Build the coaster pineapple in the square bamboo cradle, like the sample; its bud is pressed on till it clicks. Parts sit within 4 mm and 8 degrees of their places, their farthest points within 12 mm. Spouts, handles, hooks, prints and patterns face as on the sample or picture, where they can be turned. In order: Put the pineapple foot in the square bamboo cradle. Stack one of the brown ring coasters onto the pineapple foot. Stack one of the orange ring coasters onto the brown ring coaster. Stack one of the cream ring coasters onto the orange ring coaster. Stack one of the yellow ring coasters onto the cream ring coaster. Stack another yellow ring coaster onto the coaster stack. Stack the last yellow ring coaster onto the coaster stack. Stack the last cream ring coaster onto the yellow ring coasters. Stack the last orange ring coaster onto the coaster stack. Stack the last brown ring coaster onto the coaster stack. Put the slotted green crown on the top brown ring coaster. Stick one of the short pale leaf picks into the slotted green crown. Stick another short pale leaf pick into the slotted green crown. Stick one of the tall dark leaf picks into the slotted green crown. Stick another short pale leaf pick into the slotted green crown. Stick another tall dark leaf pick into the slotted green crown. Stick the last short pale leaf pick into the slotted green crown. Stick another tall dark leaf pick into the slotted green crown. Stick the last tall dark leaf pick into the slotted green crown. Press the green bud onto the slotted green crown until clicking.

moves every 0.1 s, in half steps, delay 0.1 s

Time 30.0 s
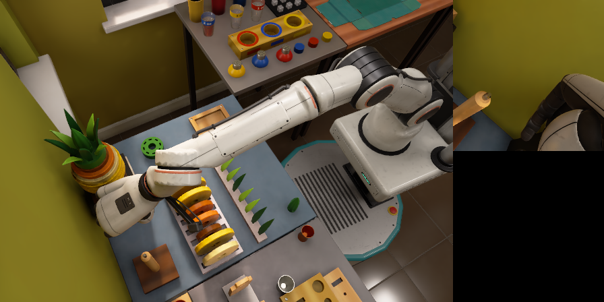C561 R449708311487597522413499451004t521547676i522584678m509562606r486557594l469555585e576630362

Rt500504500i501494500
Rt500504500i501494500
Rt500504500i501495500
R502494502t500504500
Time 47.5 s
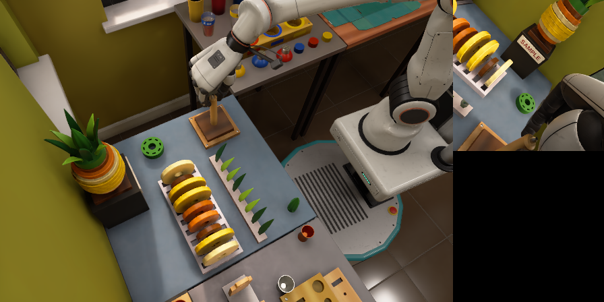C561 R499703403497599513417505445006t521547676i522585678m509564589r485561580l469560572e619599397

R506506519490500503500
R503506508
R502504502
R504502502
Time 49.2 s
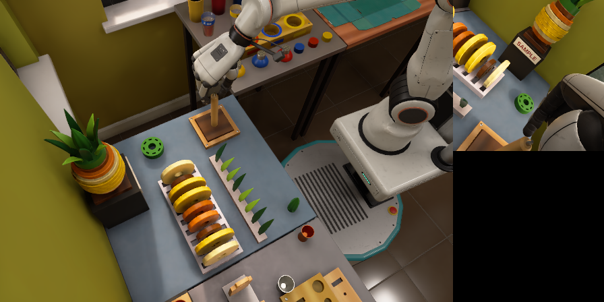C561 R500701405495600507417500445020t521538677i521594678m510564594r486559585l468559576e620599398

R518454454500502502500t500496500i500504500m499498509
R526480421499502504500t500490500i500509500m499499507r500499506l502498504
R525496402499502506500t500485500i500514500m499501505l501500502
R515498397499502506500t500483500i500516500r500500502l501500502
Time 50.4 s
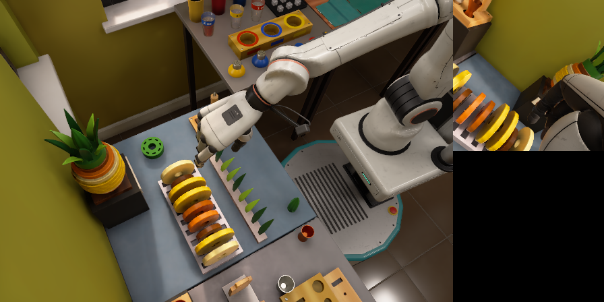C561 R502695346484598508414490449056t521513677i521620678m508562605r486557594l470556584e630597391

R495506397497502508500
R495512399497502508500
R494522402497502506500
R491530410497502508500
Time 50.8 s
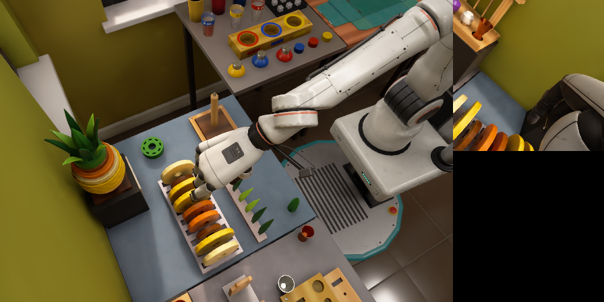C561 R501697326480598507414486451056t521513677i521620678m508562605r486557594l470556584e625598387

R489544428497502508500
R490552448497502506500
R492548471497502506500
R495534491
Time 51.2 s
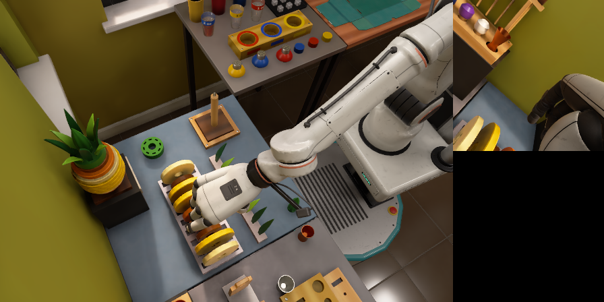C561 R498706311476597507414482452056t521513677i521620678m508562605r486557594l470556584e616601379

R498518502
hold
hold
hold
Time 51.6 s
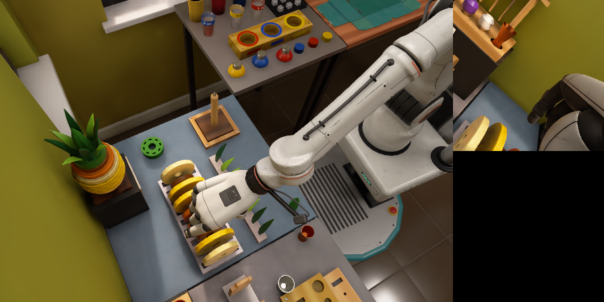C561 R497710310475597506414481452056t521513677i521620678m508562605r486557594l470556584e614602377

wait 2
R501498504
hold
R499498504
hold
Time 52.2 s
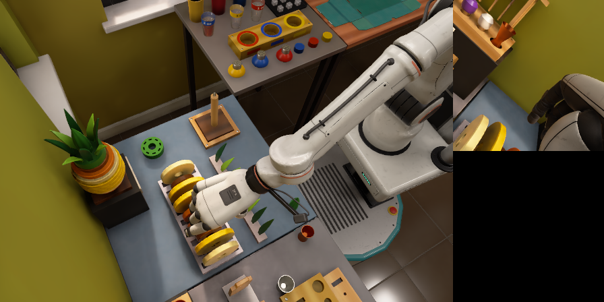C561 R497710311475597506414481452056t521513677i521620678m508562605r486557594l470556584e614602377

hold
hold
R504510502504502502500
R504526502507502505500
R506544501511502505500
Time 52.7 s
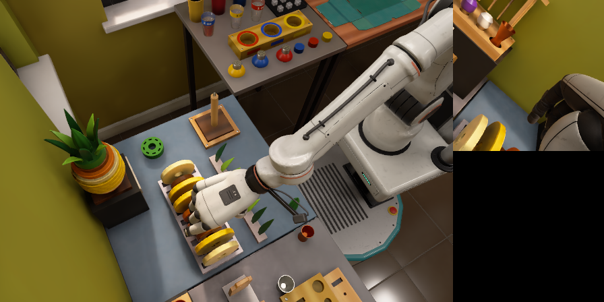C561 R497711311474596507414481453056t521513677i521620678m508562605r486557594l470556584e614602377

R506556501515504508500
R506560501513504508500
R504558501509502507500
R502548500
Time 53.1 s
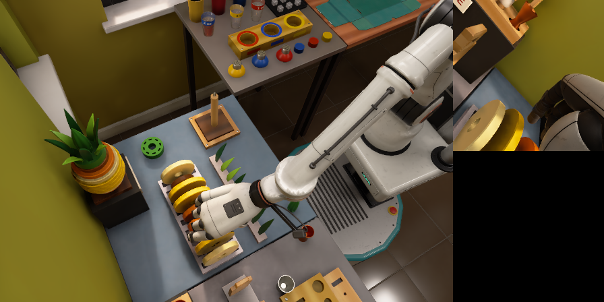C561 R498722311470594517414481453056t521513677i521620678m508562605r486557594l470556584e609604371

R502536500
R502524502t500509500i500495500
R501514504i500489500
R501506504i500489500
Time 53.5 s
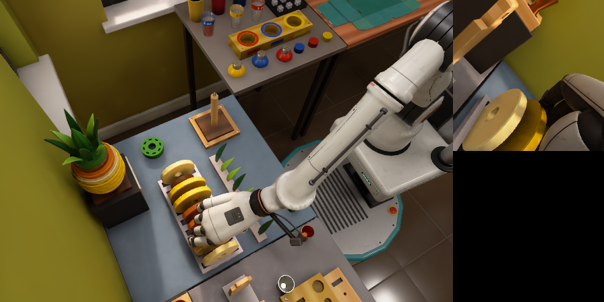C561 R498731311468593519414480453053t521515677i521619678m508562605r486557594l470556584e605607367

Rt500504500i500495500
R502500502t501512499i501489499m500500498r500500498l500500499
Rt502526496i503476496m500499495r500500496l501500496
Rt503536492i504464492r500500496
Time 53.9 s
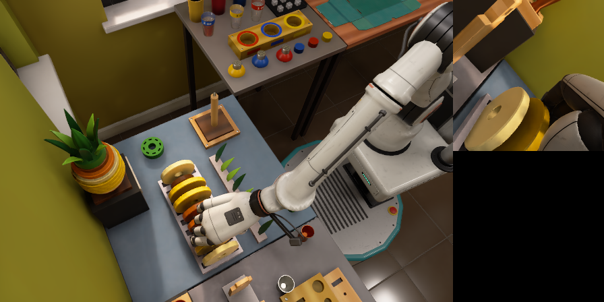C561 R498731311468593519414480453044t521521677i521612678m508562605r486557593l470556584e605607367

Rt503533493i504467493m501500495r500500496l501501496
Rm501500495r500500496l501501496
Rt502529495i503470495m500500496r500501496
Rt502526495i502473495m500500496r500501496l500501497
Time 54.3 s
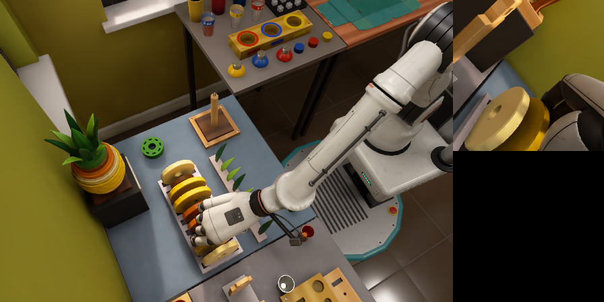C561 R498731311468593519414480453042t521523676i522611678m509561597r486557587l470557578e605607367

R502494502t502522496i502476496m500500496r500501496l500501497
R502482502t502520497i502478497m500500496r500501496l500501497
R502462502t502519497i502480497m500501496r500501497l500501497
R502440502t501518497i502481497r499501497
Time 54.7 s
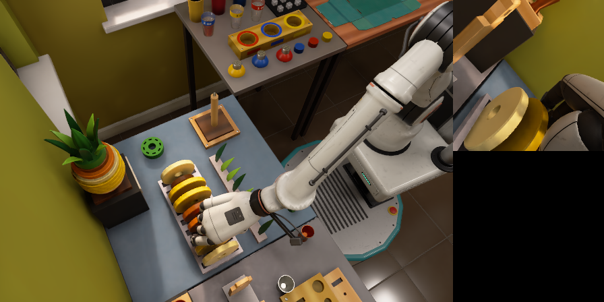C561 R498730311468593519414480453042t521523677i521611678m509561593r486558583l470558575e606607368

R503424506496498498500t501518498m500502498r499502498l500501498
R505408511495498495500l500501499
R506400515493498493500t501519497r500502499
R508398513493498493500
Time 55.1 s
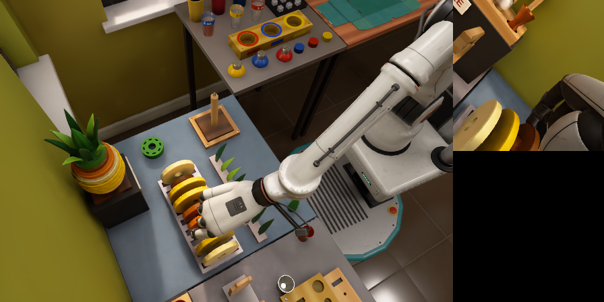C561 R499712313470594516414481452044t522522677i522611678m509563589r486560580l469559572e616601377

R508400513493498493500
R508396515491498493500t501521497i501480497
R508394519491498493500
R506398529489498491500
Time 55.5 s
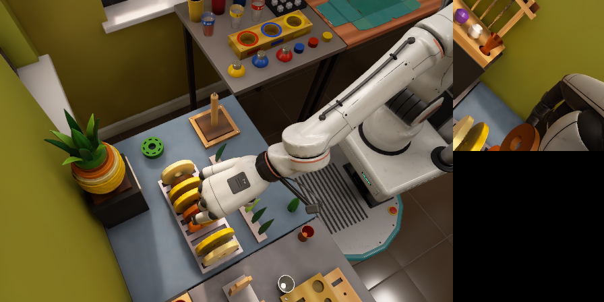C561 R500694315474596510414481452044t522522677i521611678m509563589r486561579l469560572e623599383

R506402535485498488500
R504414547484498486500
R503428557482496486500t501520497
R499438568478496483500
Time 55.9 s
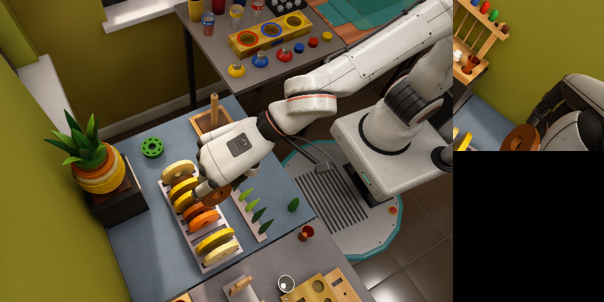C561 R502672323482598499413484453044t522522677i521611678m509563589r486561579l469560572e632597390

R496452580475496479500
R493466590471494478500
R492482598469494478500
R491496600471496476500
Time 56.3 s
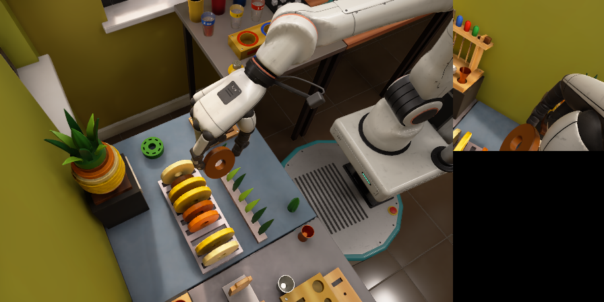C561 R502663337495598482413486452044t522522677i521611678m509563589r486561579l469560572e632597392

R489506599471496476500
R489514601469496476500
R489522601469496476500
R489528599471496476500
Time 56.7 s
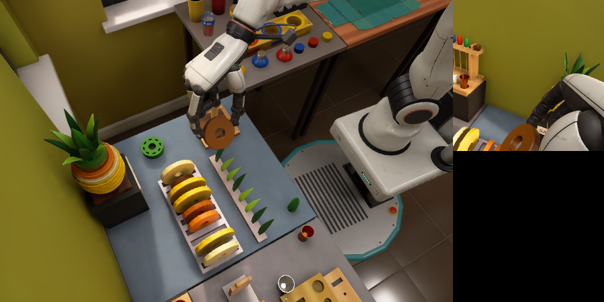C561 R501664358513590457413489452044t522522677i521611678m509564589r486561579l469560572e619599396

R490532597471496476500
R492536594471498476500
R492542594471498476500t500520497i503481497
R490546592471496476500
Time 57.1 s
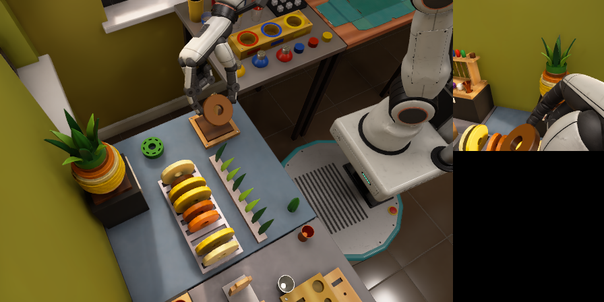C561 R500669375525577441413492452044t521522677i521611678m509564589r486561579l469560572e607603403

R491550590469496474500
R491556586469498474500
R493560586471498476500
R494560578473498478500t502521497i502479497
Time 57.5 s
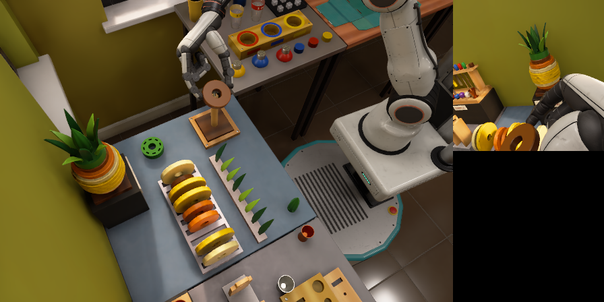C561 R498679396539553425412497452044t520522676i522611678m509563589r486561579l469560572e586619420

R495558568474500481500
R495548554478500483500
R498532534485500488500
R502516516493500495500
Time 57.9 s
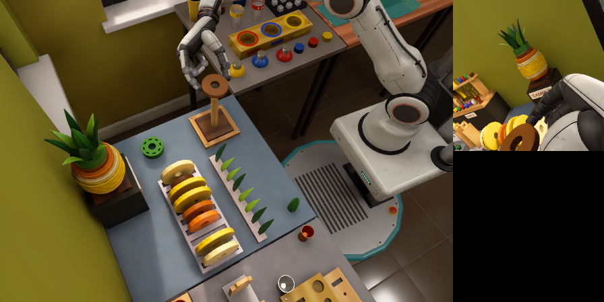C561 R497690410545534417412500452044t520522676i522611678m509564589r486561579l469560572e577633431

R503504504
hold
hold
hold
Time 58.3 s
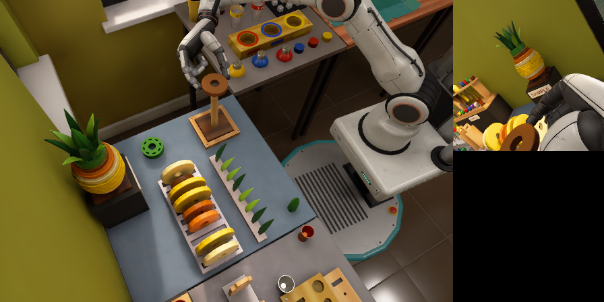C561 R497691411546531417412500452044t520522676i522611678m509564589r486561579l469560572e576634431

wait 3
R504498497
R505498495
hold
Rt503521497i501480497
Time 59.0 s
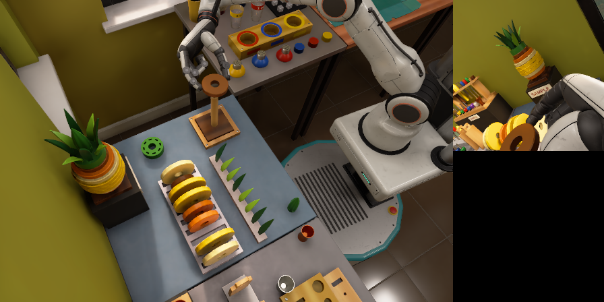C561 R497691410546531417412500452044t520522676i522611678m509564589r486561579l469560572e576634431

hold
hold
R502508498500500498500
R502518498502500496500
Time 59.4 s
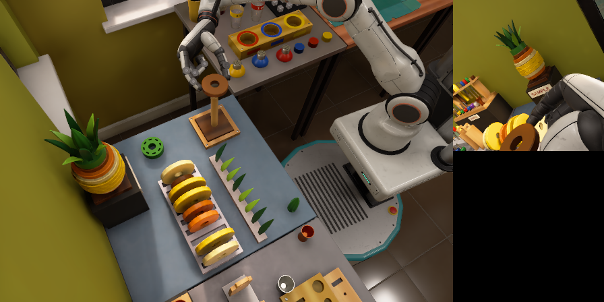C561 R497691410546531417412500452044t522522677i521611678m509564589r486561579l469560572e576634431

R502528500502500496500
R502532500502500496500
R502532498
R502530498
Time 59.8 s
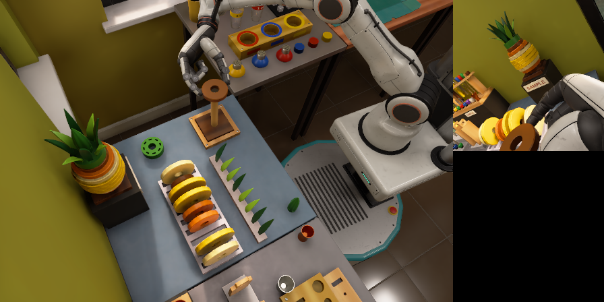C561 R497699410547531417412504452044t522522677i521611678m509564589r486561579l469560572e574637432

R502528498
R502532498502500500500
R502544498506500503500
R502560498507500505500
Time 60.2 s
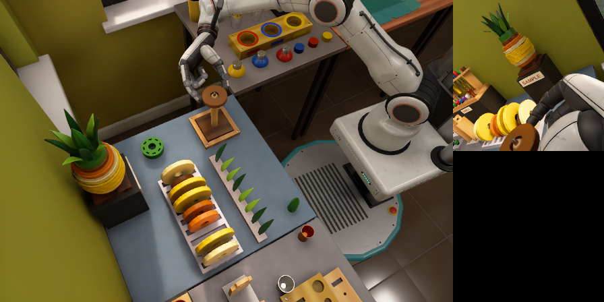C561 R497705410547532418412504452044t522522677i521611678m509564589r486561579l469560572e573639433

R504570499509500505500
R504578497509500505500
R502578496509500505500
R502576496511502505500
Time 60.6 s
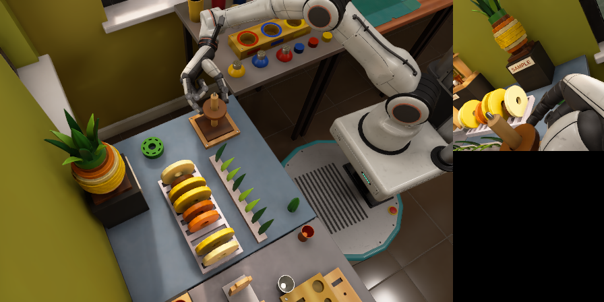C561 R497722410546538420413504452044t522522677i521611678m509564589r486561579l469560572e570644434

R502560498509502505500
R502542498
R502530498504500502500
R502522498
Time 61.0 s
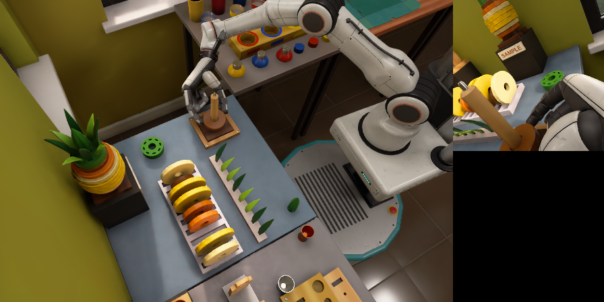C561 R497735410545543422412504452044t522522677i521611678m509564589r486561579l469560572e568649435

R504512501
R504504501
hold
hold
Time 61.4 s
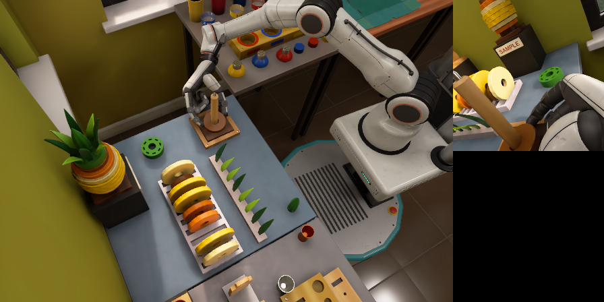C561 R497737410545544422412504452044t522522677i521611678m509564589r486561579l469560572e568651435

R502498498t501518498i502483498
R502500498t500507499i500493499
Rt500499500i500501500
Rt500499500i500501500
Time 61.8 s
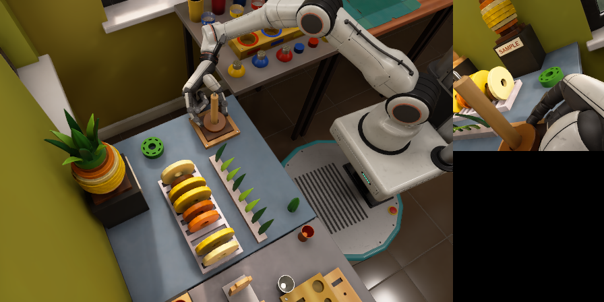C561 R497738410545544422412504452045t522521677i521612678m509564589r486561579l469560572e568651435

Rt500499500i500501500
R502496500t500498500i500502500
R499486504t500495500i500504500m500500501r500500501l500500501
R497474508t500496500i500503500m500499505r500499502l500499502
R497458506504500502500t500493500i500507500m500498509r500499505l500500505
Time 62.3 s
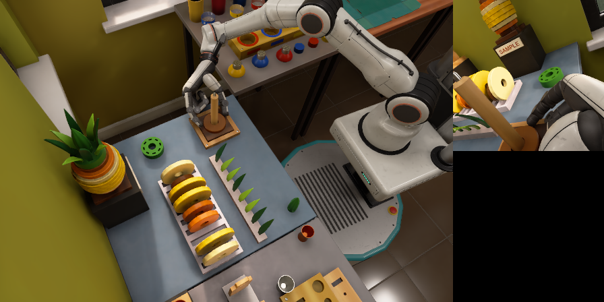C561 R497737411545544422412504452050t521518677i521615678m509564590r486561580l468560572e568651435

R500440498510500503500t500490500i500511500m500498510r500498505l501498505
R502416482517498506500t500490500i500511500m500500508r500498509l502497508
R504402466523498509500m500501506r500498507l502497505
R505400446529498512500t500497500r500499506l501498504
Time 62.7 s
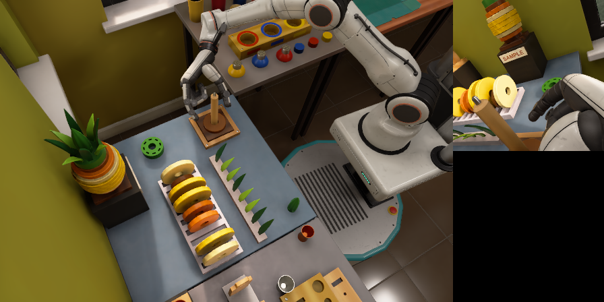C561 R496725410543550425412505452065t521507677i521627678m509561601r486558587l469557579e572640432

R505410432533496512500m500500502l500500503
R503426416537496513500r500500502
R500442405536496515500m500500501
R499458395534496515500
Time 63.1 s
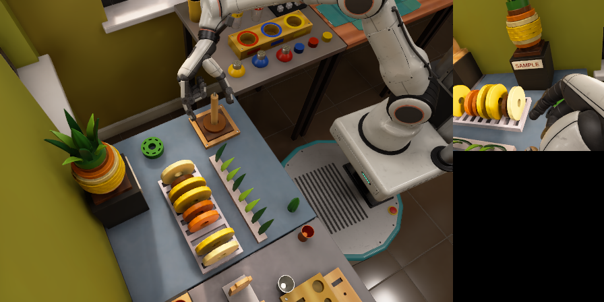C561 R496707397539570441412509453070t521504677i521629678m509562605r486557593l469556584e584619417

R498474391534496515500
R498486387534496514500
R499494383534494516500
R497498381534494516500
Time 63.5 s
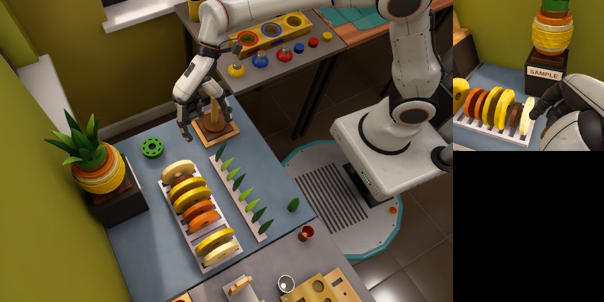C561 R495702372532589466413513452070t521504677i521629678m509562605r486557593l469556584e598606398

R497502381534496514500
R499504385534496514500
R499506383534494516500
R499508381532492516500
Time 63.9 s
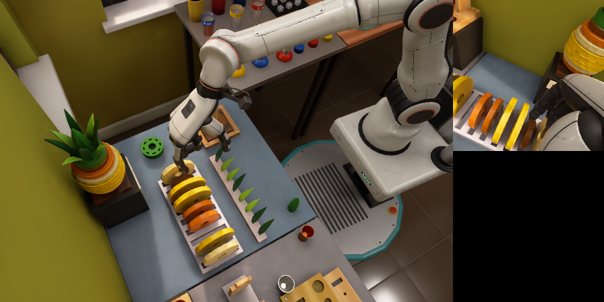C561 R493703351525596489413517453070t521504677i521629678m509562605r486557593l469556584e602605389

R501512381532492516500
R504518394532494514500
R506520406528494514500
R506520436519496510500
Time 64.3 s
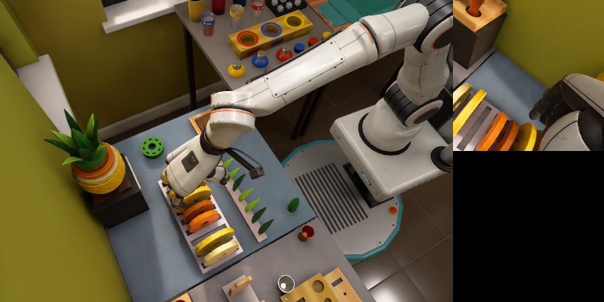C561 R492706327514598515414519453070t521504677i521629678m509562605r486557593l469556584e600607377

R505516464511498505500
R504510488
R502504500
hold
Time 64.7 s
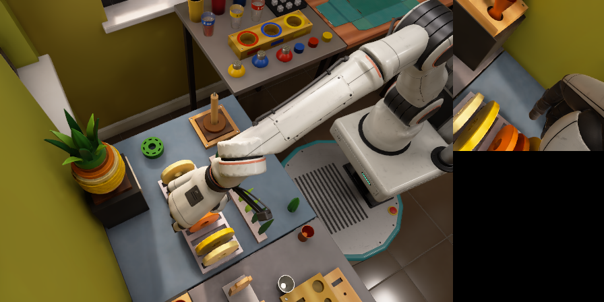C561 R493710318509596526414521453070t521504677i521629678m509562605r486557593l469556584e599609370

hold
hold
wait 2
R499500504
R499500506
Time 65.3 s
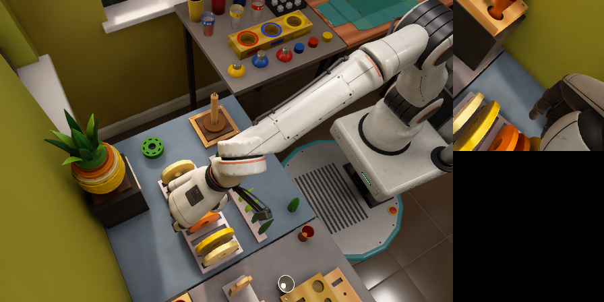C561 R493710318509596525414520453070t521504677i521629678m509562605r486557593l469556584e599609371

hold
hold
hold
R502506500504498502500
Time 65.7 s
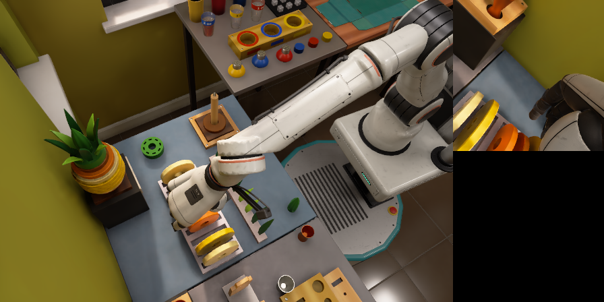C561 R492710318509596525414520453070t521504677i521629678m509562605r486557593l469556584e598609371

R502518498509496505500
R502538496515496510500
R502554496519496512500
R502558498517496510500
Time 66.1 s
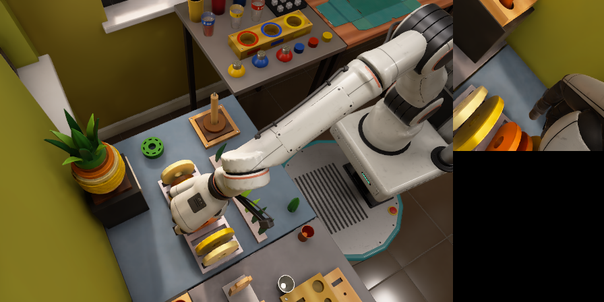C561 R492716318504594533414520453070t521504677i521629678m509562605r486557593l469556584e598610369

R502556498511496507500
R500542500
R502532502t500503500i500496500
R502518502t500508500i500491500
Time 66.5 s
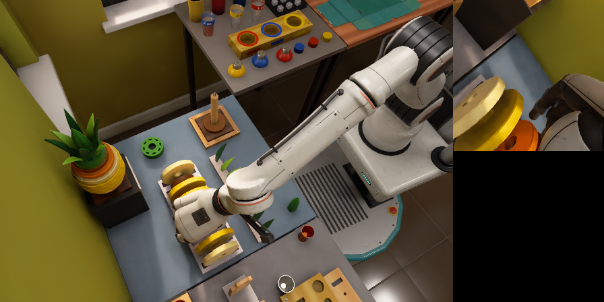C561 R492727318499592540414520452070t521504677i521629678m509562605r486557593l469556584e595613364

R502510502t500512500i500488500
R502502502500500500500i501491500m500500499r500500499l501500499
R502500502t501521499i502480499m500500496r500500496l501500496
Rt502534496i503467496m500499495
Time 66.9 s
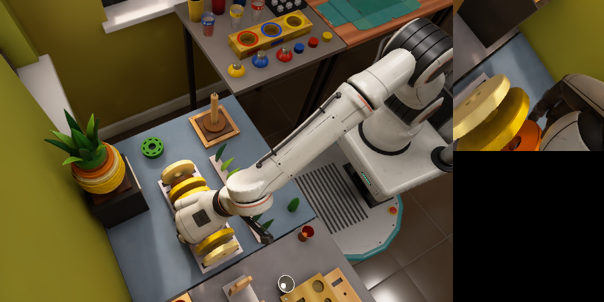C561 R492729318499592540414520452058t521512677i521620678m509562605r486557593l470556584e595614364

Rt503536495i503465495m500500495r500500496l501501496
Ri503465495m500500495r500500496l501501496
Rt503532496i503469496m500500496r500500496
Rt502528497i502472497m500500496r500501496l500501497
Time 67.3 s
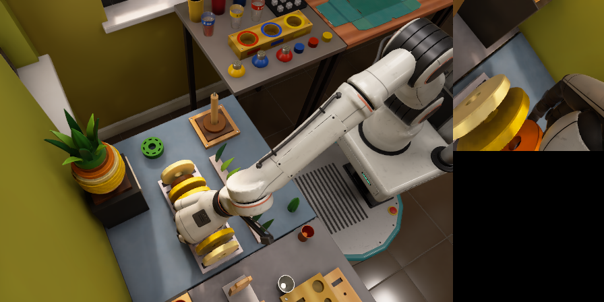C561 R492729318499592540414520452055t521514677i521619678m509562598r486557587l470557578e595614364

Rt502525498i502475498m500500496r499501496l500501497
R502498502t502522498i502478498m500500496r499501496l500501497
R502488502t502521498i502479498m500500496l500501497
R502474502t501520499i502480499m500501497r500502498l500501498
